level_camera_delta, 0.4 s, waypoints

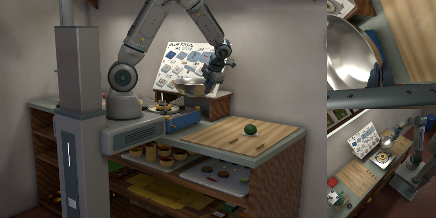R 196 306 1649, -24 88 41, 45 47 -76, 6. Base. Camera 508, 0 23 97, 100 0 0

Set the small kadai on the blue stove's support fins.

R395476555501483501494 B500500500
